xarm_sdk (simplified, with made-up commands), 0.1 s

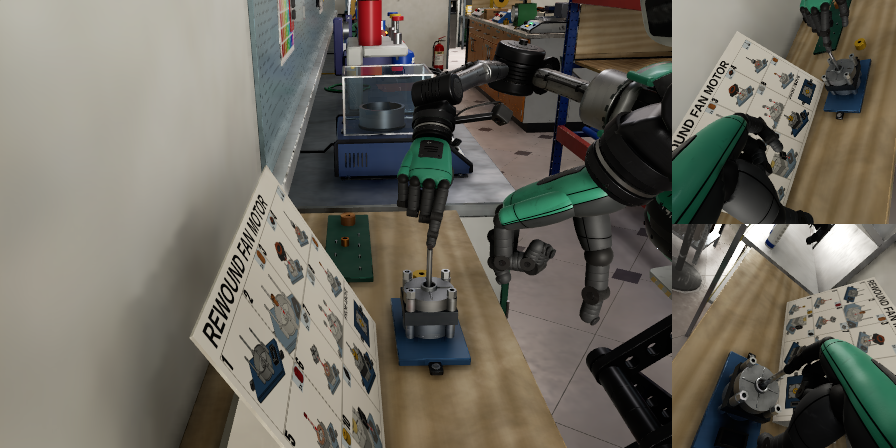R 455 -45 1009, 7 11 -99, 18 98 12, 48, tips 15 4 123, 15 91 126, 6 44 74, -10 40 66, -21 39 59. L 402 285 1091, 2 -1 -100, -71 71 -2, 49, tips 16 -1 125, 16 -86 120, 6 -44 75, -10 -40 66, -21 -39 59. Base. Camera 573 762 1363, 3 -92 -39, -100 -2 -3
right.set_servo_cartesian([455.3, -45.2, 1009.0, 173.0, 2.5, 169.1])
right.set_gripper_position(426)
right.move_thumb(15.2, 4.4, 122.9)
right.move_index(15.2, 91.4, 125.8)
right.move_middle(6.2, 43.7, 74.4)
right.move_ring(-9.8, 39.9, 66.0)
right.move_little(-21.1, 39.0, 59.3)
left.set_servo_cartesian([402.5, 284.6, 1091.3, -179.1, 0.5, -134.9])
left.set_gripper_position(431)
left.move_thumb(15.6, -1.0, 124.6)
left.move_index(15.6, -85.7, 119.9)
left.move_middle(5.9, -43.7, 74.6)
left.move_ring(-10.3, -40.3, 66.1)
left.move_little(-21.3, -38.9, 59.3)
base.move(0.0, 0.0, 0.0)

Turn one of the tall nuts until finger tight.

right.set_servo_cartesian([469.0, -39.1, 1003.9, 174.9, -0.3, 168.3])
right.set_gripper_position(303)
right.move_thumb(16.1, 15.3, 106.9)
right.move_index(15.2, 82.4, 113.4)
right.move_middle(6.2, 43.7, 74.3)
right.move_ring(-9.8, 39.9, 65.4)
right.move_little(-20.8, 39.0, 59.3)
left.set_servo_cartesian([402.4, 284.5, 1091.6, -179.0, 0.5, -134.9])
left.set_gripper_position(324)
left.move_thumb(15.5, -10.2, 114.5)
left.move_index(16.6, -74.4, 107.7)
left.move_middle(6.0, -43.2, 75.1)
left.move_ring(-10.4, -40.5, 66.1)
left.move_little(-21.0, -38.9, 59.4)
base.move(0.1, 0.1, 0.0)
